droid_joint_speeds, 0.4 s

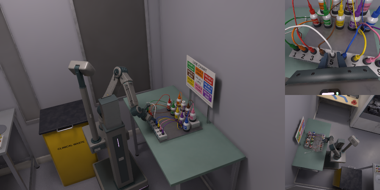R joints 86 28 -76 131 83 71 -131, -218 -331 97, 12 -69 -71, -99 -15 -1, 28. Torso joints 427. Base. Camera -1606 340 1295, 78 -33 -53, -44 -89 -9

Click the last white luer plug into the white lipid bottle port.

[-0.11, -0.11, -0.25, -0.13, -0.38, 0.10, 0.51, 0.74, -0.001, 0.000, 0.000, 0.000]
